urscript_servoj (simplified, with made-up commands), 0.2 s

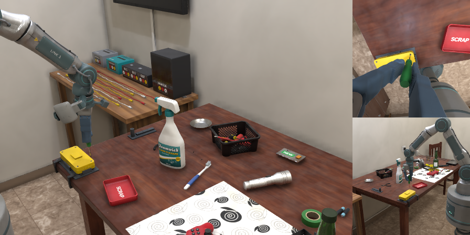R joints 39 26 110 6 47 -145, 425 -297 141, 0 9 -100, -98 -21 -2, 17. Torso joints 109. Base. Camera -770 -752 780, 90 9 -42, 8 -100 -5
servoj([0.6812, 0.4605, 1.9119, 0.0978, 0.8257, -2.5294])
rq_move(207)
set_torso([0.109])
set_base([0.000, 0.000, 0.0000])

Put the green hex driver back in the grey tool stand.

servoj([0.6699, 0.4875, 1.8359, 0.1054, 0.8646, -2.3717])
rq_move(254)
